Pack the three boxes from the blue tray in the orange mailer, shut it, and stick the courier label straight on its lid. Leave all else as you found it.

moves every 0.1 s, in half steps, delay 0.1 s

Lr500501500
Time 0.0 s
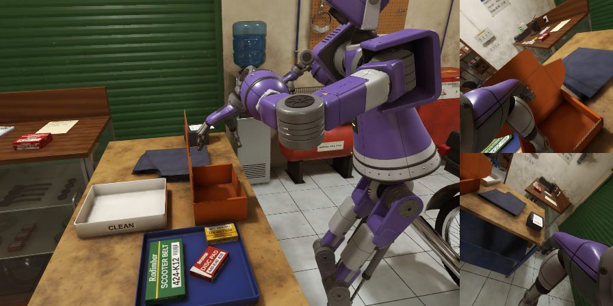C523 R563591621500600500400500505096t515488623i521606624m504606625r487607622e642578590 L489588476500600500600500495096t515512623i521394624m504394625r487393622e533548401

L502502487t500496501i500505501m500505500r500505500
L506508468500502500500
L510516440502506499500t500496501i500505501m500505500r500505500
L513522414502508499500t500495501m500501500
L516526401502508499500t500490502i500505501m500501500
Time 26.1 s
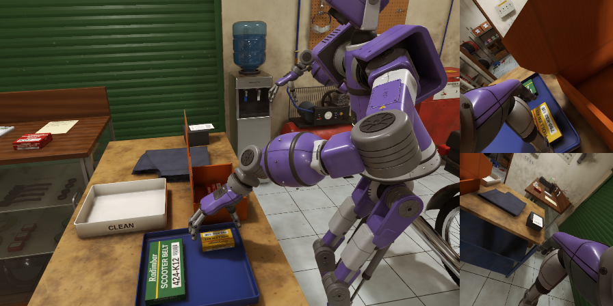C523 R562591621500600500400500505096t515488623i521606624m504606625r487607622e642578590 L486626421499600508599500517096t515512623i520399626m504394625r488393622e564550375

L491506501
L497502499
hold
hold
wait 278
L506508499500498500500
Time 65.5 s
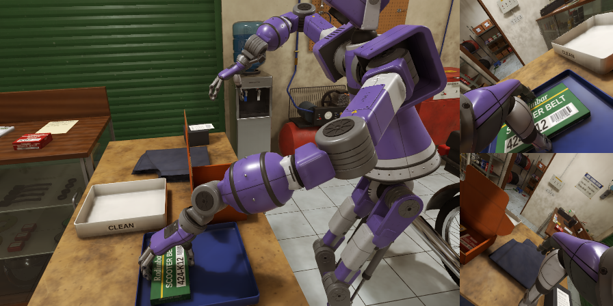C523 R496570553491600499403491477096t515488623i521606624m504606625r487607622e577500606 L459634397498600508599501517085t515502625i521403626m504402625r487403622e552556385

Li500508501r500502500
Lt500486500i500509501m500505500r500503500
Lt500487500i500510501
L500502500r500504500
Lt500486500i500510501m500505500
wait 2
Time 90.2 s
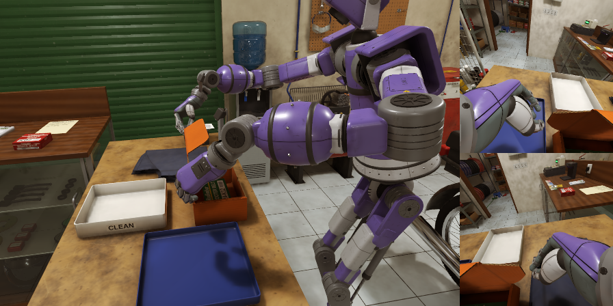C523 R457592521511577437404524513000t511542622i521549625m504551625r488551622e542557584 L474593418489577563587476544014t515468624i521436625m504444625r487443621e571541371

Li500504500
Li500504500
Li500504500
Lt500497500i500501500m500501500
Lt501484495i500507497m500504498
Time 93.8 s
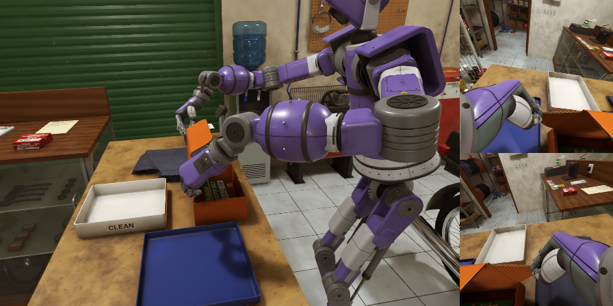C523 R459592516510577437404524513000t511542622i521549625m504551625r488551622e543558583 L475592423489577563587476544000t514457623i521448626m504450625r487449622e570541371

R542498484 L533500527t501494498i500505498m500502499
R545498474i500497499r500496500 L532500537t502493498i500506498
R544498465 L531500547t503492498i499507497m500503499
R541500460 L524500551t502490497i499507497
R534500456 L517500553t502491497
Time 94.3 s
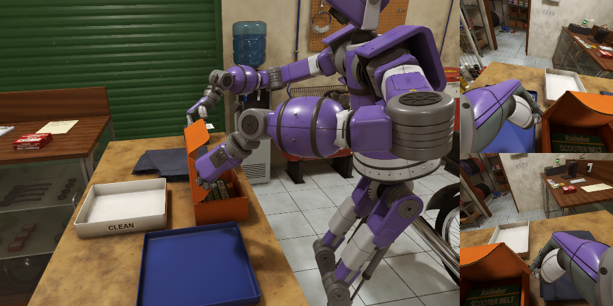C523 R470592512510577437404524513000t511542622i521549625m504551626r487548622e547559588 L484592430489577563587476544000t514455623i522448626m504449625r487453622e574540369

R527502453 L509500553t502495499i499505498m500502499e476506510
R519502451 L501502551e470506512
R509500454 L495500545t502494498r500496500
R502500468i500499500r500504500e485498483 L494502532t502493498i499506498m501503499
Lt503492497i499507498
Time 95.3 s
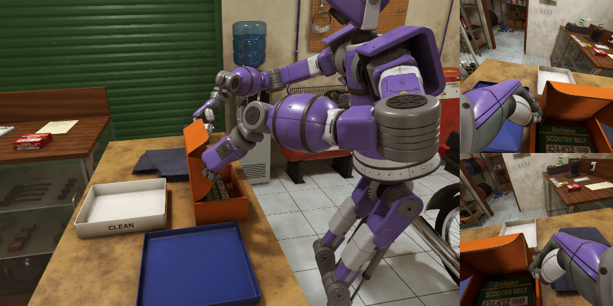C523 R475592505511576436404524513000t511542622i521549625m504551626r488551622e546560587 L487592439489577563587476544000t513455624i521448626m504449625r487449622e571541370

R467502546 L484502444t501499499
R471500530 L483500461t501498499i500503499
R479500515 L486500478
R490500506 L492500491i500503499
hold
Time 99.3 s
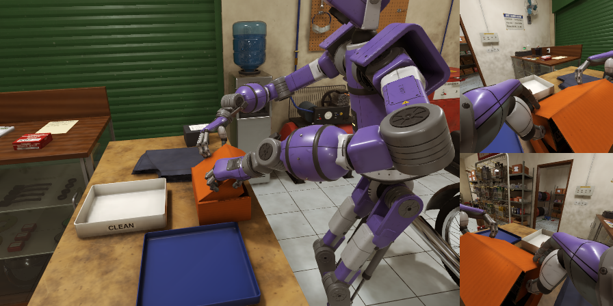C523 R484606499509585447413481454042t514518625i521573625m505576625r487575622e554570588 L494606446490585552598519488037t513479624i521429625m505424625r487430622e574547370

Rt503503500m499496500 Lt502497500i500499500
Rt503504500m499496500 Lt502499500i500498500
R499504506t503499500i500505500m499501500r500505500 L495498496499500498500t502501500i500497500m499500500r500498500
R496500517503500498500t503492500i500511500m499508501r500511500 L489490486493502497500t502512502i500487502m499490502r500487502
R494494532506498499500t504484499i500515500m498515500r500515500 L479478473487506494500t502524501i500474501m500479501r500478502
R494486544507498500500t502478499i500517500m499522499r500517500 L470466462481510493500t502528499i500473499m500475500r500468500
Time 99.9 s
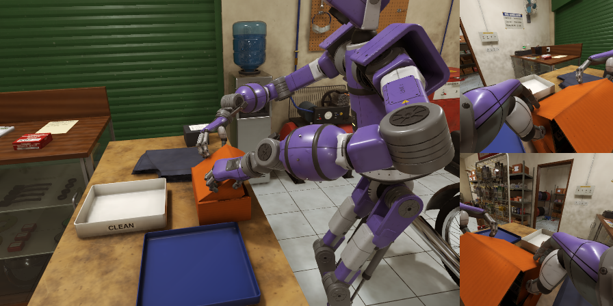C523 R484606500509585448413481454048t515516625i521579626m504579626r487579622e554570589 L493606445491586550598518487043t514481624i521424626m504422626r487427622e574546370

R500482549508496502500t499480499i500517500m499524498r500515499 L463460464476514491500t501523497m500479498r500477498
R512480546509494504500t498484499i500517498m500518499r500513500 L460464485473516491500i500490498m500488499r500485497
R528478541512494504500t498492499i500510498m501508500r500509500 L457470506473518491500
R549474533517492504500t499497499i500504499m501500500r500507500 L453474519470518490500
R564472519518492506500r500504500 L452476525471518492500r500499500
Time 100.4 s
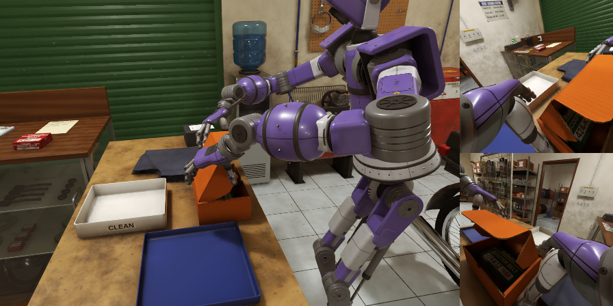C523 R486602513509589456416483449096t516488623i521606624m503608625r487603622e558564596 L484597439504595531596505472096t515512623i521395624m504394625r487394621e565542373

R573472516518492506500 L450476526471518492500
R575472515518490506500 L453478527469516491500
R575472515518490506500e529464532 L456482527469516491500e425480558
R573474511519490505500 L465492527470518490500
R573476504519490505500 L481506526470518490500
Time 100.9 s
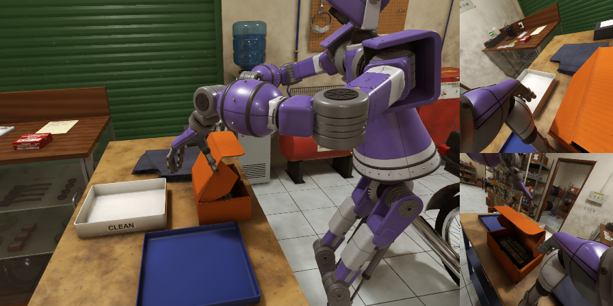C523 R505595518506596472421488440096t515488623i521605624m504606625r487607622e567556605 L472592444515599503590488458096t515513623i521395625m504394626r487393621e545540386

R567478491517490504500 L496520524471516492500
R564482474517492504500 L503526524470516493500
R555490456517492504500 L506530525470518493500
R538498439512494504500 L503530524471518492500
R524504424508494502500 L504532526470516490500
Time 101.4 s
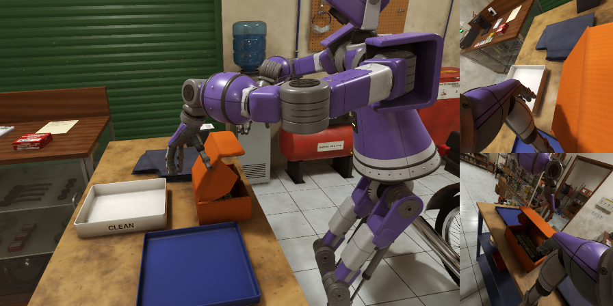C523 R522590515503599489426495433096t515488623i521605624m504606625r487607622e566554606 L470596450521594473580468450096t515513623i521395625m504394626r487393621e533539399

R517506421507496500500 L505530523473516491500
R519506420508496502500 L508536524476516491500
R519508425507496503500e434520421 L513546525483510496500
R518508430507496503500 L516552523492504498500
R516506434507496503500 L517550520
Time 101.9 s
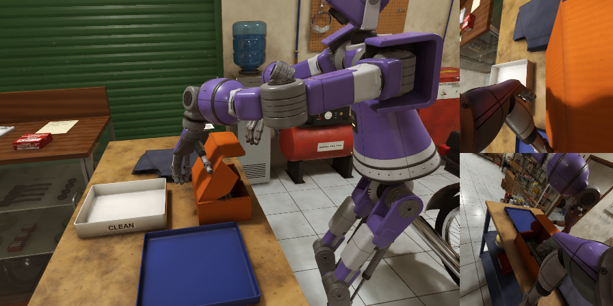C523 R528591495501600496429498430096t515488623i521605624m504606625r487607622e547562587 L472605455523583449570450450096t514513622i521395625m504394626r487393621e526541412

R505512447 L513536513t502498501
R483528468501498502500 L507520507e499502503
R467544488500500504500 Lt504495502
R465552496499500510500 Lt505493503
R468554494497500514500
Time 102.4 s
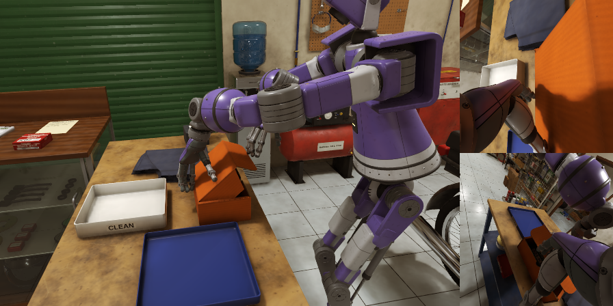C523 R526597483499600500430499428096t515488623i521605624m504606625r487607622e541566575 L474613458523582448570449450096t512516622i521395625m504394626r487393621e525544415

R471550495496500517500 Lt505494502
R472544496495500519500r500502499 Lt505494502
R477540498495500519500r500503499 L500502500501498502500
R483532499498500515500 Lt504495502
R490518499r499504499 L500502500501498502500
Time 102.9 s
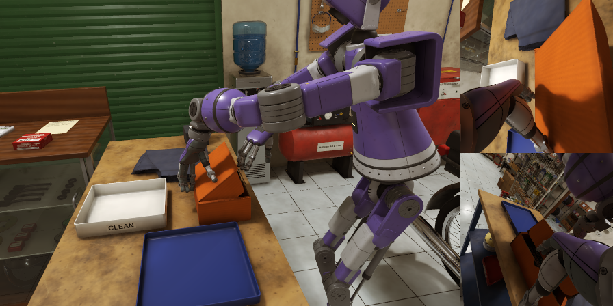C523 R518610482483598497432486428096t515488623i521605624m504606625r489605622e547574576 L475613458523583448570449450096t516511623i521395625m504394626r487393621e526544414

Rr498504499 L500500500t504498501
Rr498504499 Lt502498501
Rr498504499
Rr498504499 Lt502499501
Rr498504499
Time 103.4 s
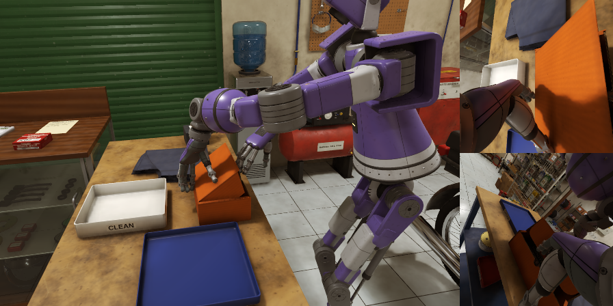C523 R517612481479598496432483428096t515488623i521605624m504606625r488606622e548576576 L475613458523583449571450450096t516510624i521395625m504394626r487393621e526544414

Rr498504499 Lt501499500
Rr498504499 Lt501500501
hold
R499500498500500500500r498504498 Lt501501500
hold
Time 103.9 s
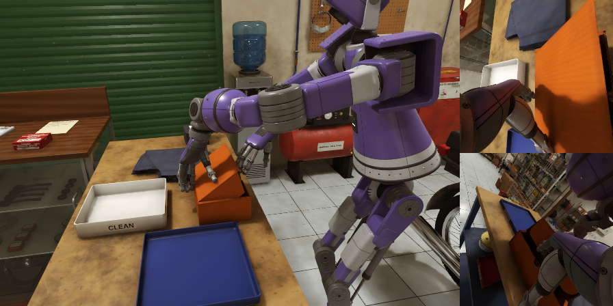C523 R517612481479598496432483428096t515488623i521605624m504606625r488606622e548576576 L475613458523583449571450450096t516511624i521395625m504394626r487393621e526544414

hold
Rr499504499 Lt501501500
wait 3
Lt501501500
Rr500504500
hold
hold
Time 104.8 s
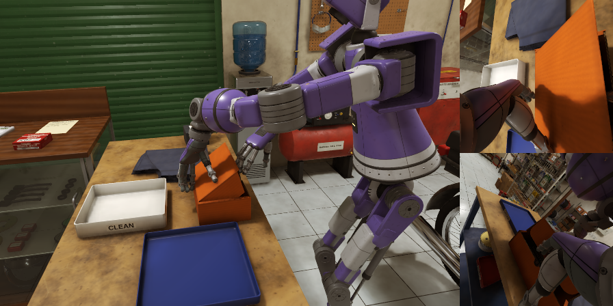C523 R517612481479598496432483428096t515488623i521605624m504606625r487607622e548576576 L475613458523583449571450450096t515512623i521395625m504394626r487393621e526544414

hold
hold
Rr500504498
hold
Lt500501500
hold
R500498500
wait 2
Rr499503499
Lt501501500
Rr499502499
hold
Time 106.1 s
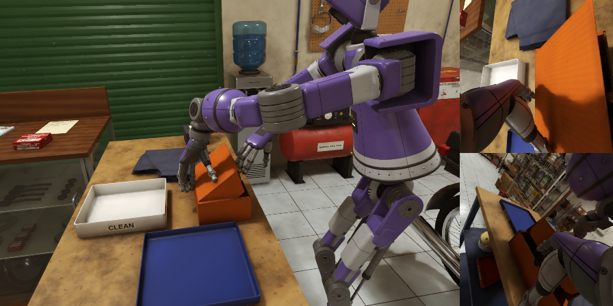C523 R517612482479598496432483428096t515488623i521605624m504606625r488608621e548576576 L475613458523583449571450450096t515513623i521395625m504394626r487393621e526544414

hold
hold
Rr499502500
Lt502500500
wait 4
Lt502499501
hold
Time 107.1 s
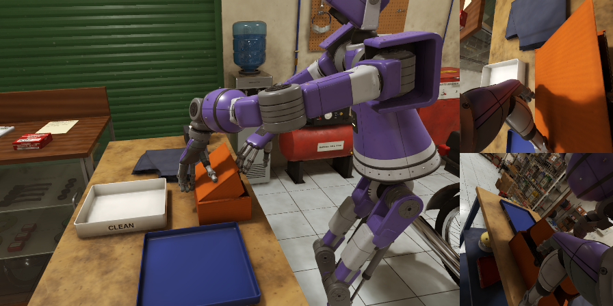C523 R517612481479598496432483428096t515488623i521605624m504606625r488607622e548576576 L475613458523583449571450450096t515513623i521395625m504394626r487393621e526544414

hold
hold
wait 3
R499516498e500500500 L503504501503494505500
R500528500 L506504501507490507500
R506530501 L507506500509488511500
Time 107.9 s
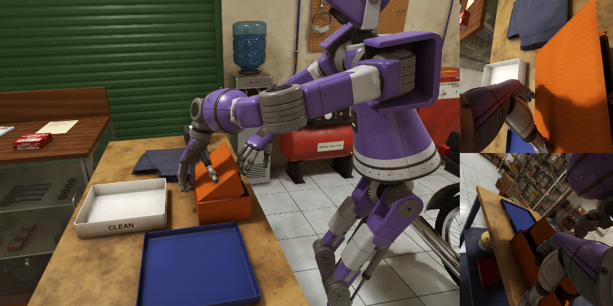C523 R517614481479598496433483428096t515488623i521605624m504606625r488607622e548576577 L475614458523584451573452451096t514513623i521395625m504394626r487393621e526544413

R511524503 L507506500508486514500
R519512505501500497500 L508508502508486514500
R526496505501500494500 L508508502508488514500t506499501
R532476506501500490500 L510510501509488515500
R530462510501502490500 L510512501511490517500t509498501
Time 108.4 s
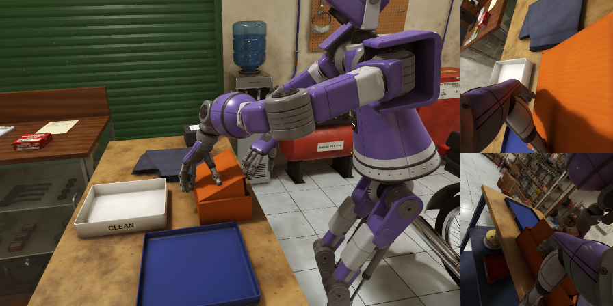C523 R522617482482598497432485428096t515488623i521605624m504606625r487608621e551578577 L477615459518590459583464457096t512515622i521395625m504394626r487393621e529546408

R503460524498504497500r500499500 L507512500509490518500
R473464540494506506500r501498500 L504512500509492518500t508494503
R455462553492508510500 L504512502510492520500
R450462559491510512500e521462557 L506512501510494520500t508493503
R450466564491510512500 L504510500509498518500
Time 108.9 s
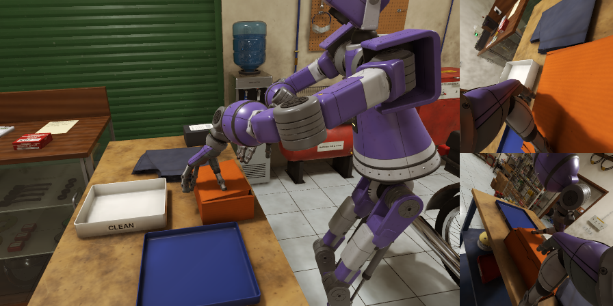C523 R518606492480598493429480433096t515488623i521605624m504606625r488607621e553572585 L478618459505595468590482461096t515514622i521395625m504394626r487393621e533549402

R452472567491510512500 L503510498507500515500
R453478572491510512500 L500506500505500509500
R455486575491510512500 L500502500503500505500
R455492580492512514500 L497486499t505495502
R458496580492512514500 L496466498502496503500
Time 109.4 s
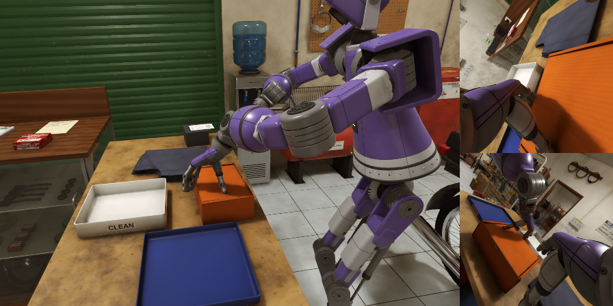C523 R505600511467594488426467442096t515488623i521605624m504606625r488607621e564563601 L478618459498596472591491460096t517512623i521395625m504394626r487393621e536551398

R460498579491510512500 L498452489507488503500t501497501e505476485
R461498581491510512500 L505450481511478503500t496502499
R459498582490510514500 L510456478515472502500t495504499
R460498579491510512500 L511464477518468503500t496504499
R460498579491510512500e533482515 L511466477518466503500
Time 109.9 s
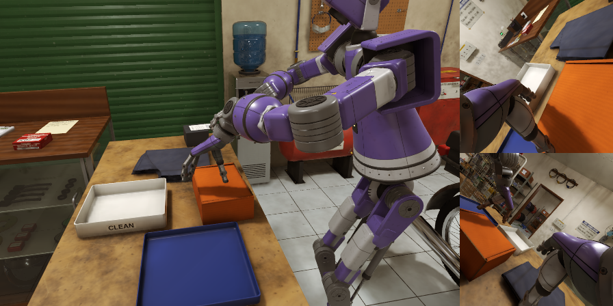C523 R493599532455588484426453453096t515488623i521605624m504606625r488607621e578557610 L479607456499598482597496476096t517511624i521395625m504394626r487393621e539546393

R460498579491510512500e528488511 L511466477515468502500
R462500575493510511500e526498508 L511466477515468502500
R468502567493510511500e521506503 L512470478515470502500
R473498555495508510500e514508500 L510474482513476502500
R480500536497506507500 L508484486509484499500
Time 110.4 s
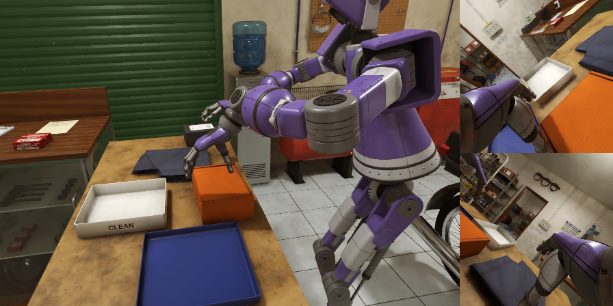C523 R483598552444581482428442463096t515488623i521605624m504606625r488607621e585555613 L482598450500600497600500505096t516512623i521395625m504394626r487393621e545544387

R488500519 L503492493504490500500
hold
L500500500
hold
L500500500
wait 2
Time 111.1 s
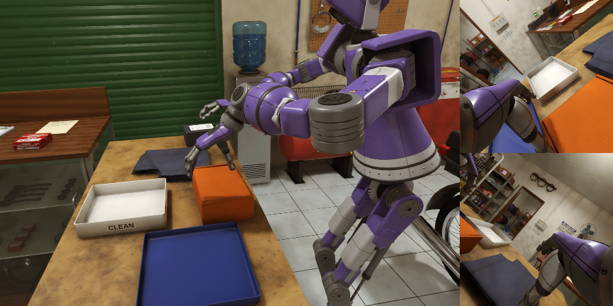C523 R481598556442580483428440465096t515488623i521605624m504606625r488607621e587556613 L483596449500600500599500511096t516512623i521395625m504394626r487393621e546544386

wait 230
R500500504t500502501i500499500m500498500r500498500 L502500499t499498501i500501501r500501500
R502502518498500501500t500511501i500494501m500493500r500493500 L511502495t499489502i500506501m500506500r500507500
R504504537497502502500t500517502i500489501m500487501r500488500 L523504488500498500500t500484502i500511501m500512500r500512500
R507506564498504504500t500512501i500491500m500487501r500487500 L534508483500496500500t500488501i500513500m500511500r500512500
R508508585496504505500t500508500m500487500r500487500 L541508479500496500500t500493500i500511500m500511500r500512500
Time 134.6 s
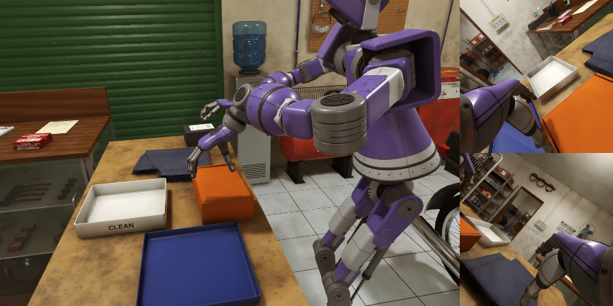C523 R481598559441579482428439466088t515496624i521597627m504599625r488600621e589556613 L485597448500600500599500511088t515504625i521402626m504399626r487400621e548544384

R510510595496504505500i500493499m500488500r500487500 L538508481500496500500i500511500m500512500r500512500
R511512601496506505500t500502498i500491500m500488500r500488500 L528506485t500499498i500512500m500512500r500512500
R510512604494506506500t500507500i500490500m500495500r500495500 L516504492t500499498i500511500m500512500r500512500
R510512607494506506500t500511500i500496500m500495500r500496500 Lt500493499i500511500m500512500r500512500
R509510602497506507500t500510500i500497500 Lt500489500i500505500m500512500r500511500
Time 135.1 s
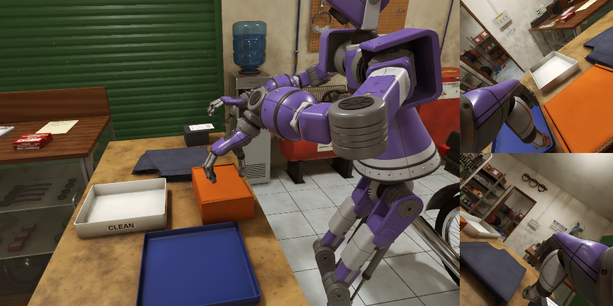C523 R484600585437575481430435471061t515506624i521584626m504581626r488581621e601562612 L494598444500600500599500514061t515496625i521421626m504418626r487419621e554544380

R511512601497506507500t500499500 L498500501t500488500i500506500m500506500r500505500
R511522597494506506500t500501500i500496500 Lt500488500i500504500m500505500r500504500
R509536591494508506500t501510499i500494499m500497499 Lt500489500i500504500
R505548577495508508500t502524495i500489498m500493498 Lt501492499i500506499m500505499
R504556559495506508500t500501500i500499500m500500499 Lt500499500i500501500m500501500
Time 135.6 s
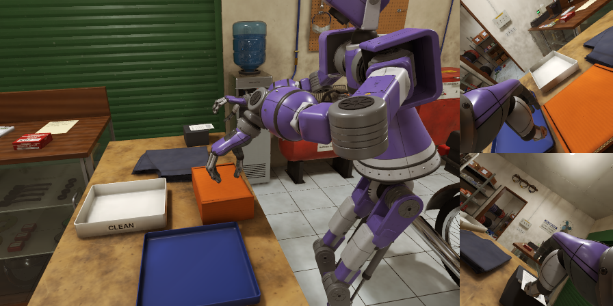C523 R486606612432571481433429478048t515515625i521578626m504578625r488579621e602569609 L494598444500600500599500514035t515480624i521430626m504430626r487430622e554544380

R503552538496506505500t499492501i500503501m500503501 Lt500498500i500501500m500501500
R502538522 Lt500500501i500498500m500499500
R503522512498502501500 Lt500499500m500499500
R501512506
R499506503500502500500
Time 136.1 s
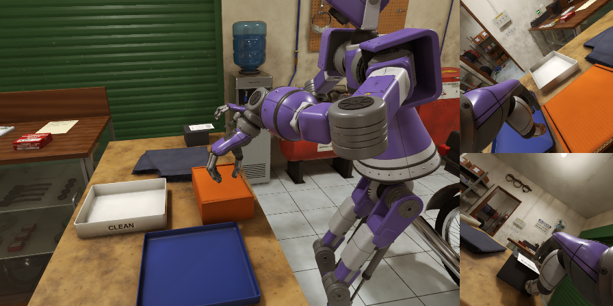C523 R487617622428567481435426483047t515516624i521578626m504578625r488579621e596577604 L494598444500600500599500514030t515476625i521431625m504431625r487430621e554544380

hold
hold
hold
R484504493500502500500t500506500i500494500m500495500r500495500
R467508485
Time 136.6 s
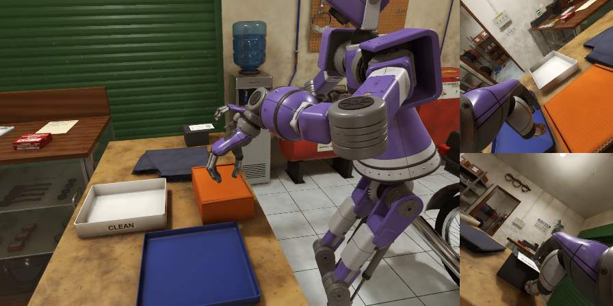C523 R487618622428567482435426484047t515516624i521578626m504578626r488579621e595578603 L494598444500600500599500514030t515476624i521431625m504431625r487430621e554544380

R454506483500502500500t500506500i500493500m500495500
R453504489t500505500i500493500m500494500r500496500
R461502491t500504500i500493500m500495500r500496500
R470502493t500504500i500493500m500494500r500496500
R483500496t500504500i500493500m500494500r500496500
